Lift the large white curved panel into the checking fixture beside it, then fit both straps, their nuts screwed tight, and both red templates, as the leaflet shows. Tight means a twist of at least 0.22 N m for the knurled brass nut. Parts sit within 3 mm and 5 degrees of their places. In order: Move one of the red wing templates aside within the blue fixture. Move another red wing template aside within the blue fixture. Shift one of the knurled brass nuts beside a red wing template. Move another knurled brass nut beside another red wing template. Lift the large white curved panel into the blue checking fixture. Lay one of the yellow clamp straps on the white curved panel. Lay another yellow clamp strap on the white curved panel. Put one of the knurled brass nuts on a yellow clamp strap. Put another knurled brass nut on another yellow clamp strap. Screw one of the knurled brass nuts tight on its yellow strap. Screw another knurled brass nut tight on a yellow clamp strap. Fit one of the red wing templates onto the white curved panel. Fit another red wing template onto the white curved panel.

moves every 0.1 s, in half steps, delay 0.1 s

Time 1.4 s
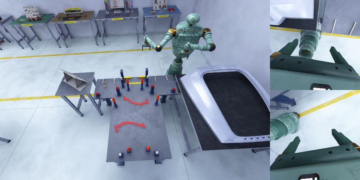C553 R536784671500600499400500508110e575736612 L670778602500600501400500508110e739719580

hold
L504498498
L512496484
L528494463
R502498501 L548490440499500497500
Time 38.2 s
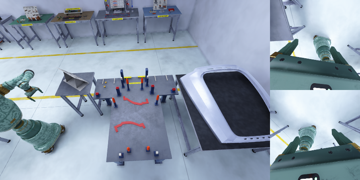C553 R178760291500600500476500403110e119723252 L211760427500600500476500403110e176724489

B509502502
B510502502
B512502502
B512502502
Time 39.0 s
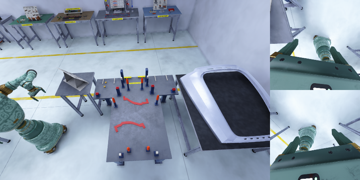C553 R189760292500600500478500403110e130723252 L220760428500600500477500403110e184724489

B516503502
B517502503
B518503503
B518503503
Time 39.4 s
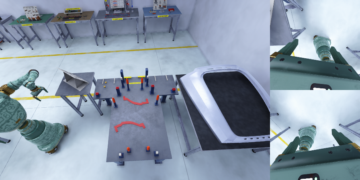C553 R196760292500600500478500402110e137723251 L227760429500600500478500402110e190724489

B519503503
B520503503
B520504503
B521504503
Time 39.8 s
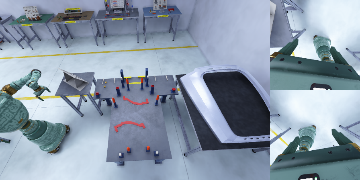C553 R205760292500600500479500402110e147723251 L235760429500600500479500402110e197724489

B522504503
B523504504
B523504504
B524504503
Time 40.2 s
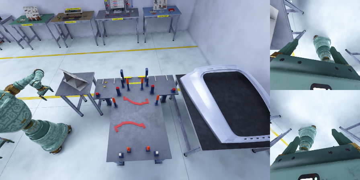C553 R216760293500600500480500402110e157723251 L244760430500600500480500402110e206724490

B525504503
B525504504
B525504504
B526504504
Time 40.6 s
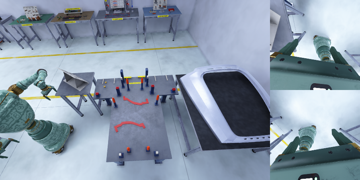C553 R228760293500600500481500402110e169723251 L254760431500600500481500402110e215724490

B527505504
B527505504
B527505504
B528505505
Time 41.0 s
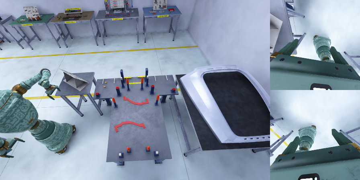C553 R240760294500600500482500402110e182723252 L265761432500600500482500402110e225724491

B528505505
B529504504
B529504504
B529505505
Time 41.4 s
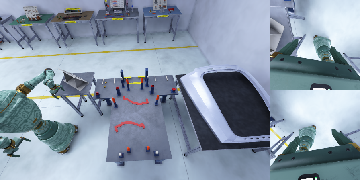C553 R253760295500600499484499401110e195723252 L276760434500600500483500401110e235724492

B529505505
B530505504
B531505504
B531506505
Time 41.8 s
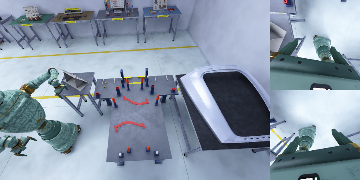C553 R267760297500600500485500401110e210723252 L288760435500600500485500401110e246724493

B530506505
B530505505
B531505505
B531505505
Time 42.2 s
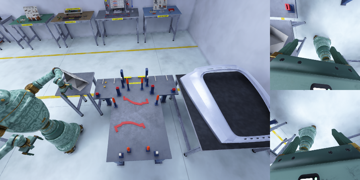C553 R281760299500600499486499401110e225723253 L300760437500600500486500401110e258724495

B531505505
B531505505
B532506504
B531506504
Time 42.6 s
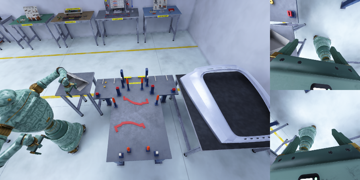C553 R296760300500600500488500401110e240723254 L313760439500600500488500401110e270724496

B532505505
B531505505
B531505505
B531505505
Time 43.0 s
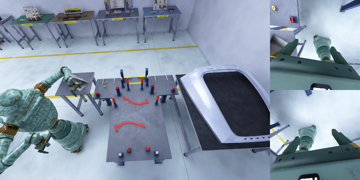C553 R310761302500600500489500401110e255723256 L325760441500600500489500401110e282724498

B531506505
B531506505
B531505505
B530505504
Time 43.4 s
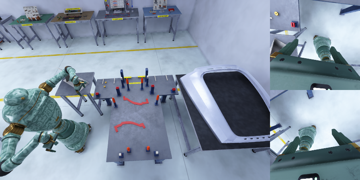C553 R326760305500600499491499400110e274723257 L339760445500600500491500400110e296724500

B530505504
B530505505
B530505505
B529505504
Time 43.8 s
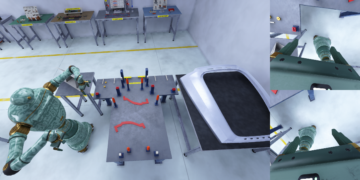C553 R338760307500600500492500400110e285723259 L350760447500600500492500400110e304724501

B529505504
B529505505
B528505505
B528505504
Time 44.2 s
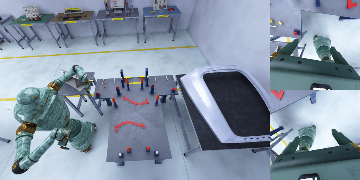C553 R352760309500600500493500400110e299723260 L361760449500600500493500400110e315724503

B528505504
B527504504
B526504504
B526504504
